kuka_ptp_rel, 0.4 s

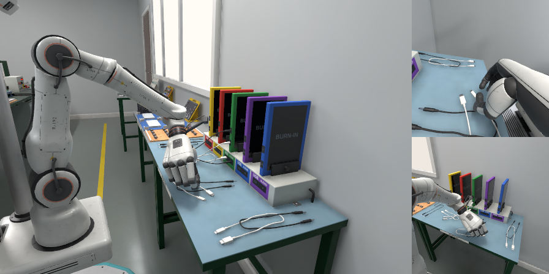R joints -11 3 122 -74 97 126, 473 -117 42, 22 -28 -93, -53 -84 13, 3, tips 24 49 154, 25 85 157, 9 61 105, -14 57 94, -31 55 85. Torso joints 272. Base. Camera 150 -748 452, 47 83 -30, 88 -48 2

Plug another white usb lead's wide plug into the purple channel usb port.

PTP_REL {A1 1.80, A2 7.64, A3 -12.05, A4 3.17, A5 12.67, A6 -0.25}
GRIP(2.4)
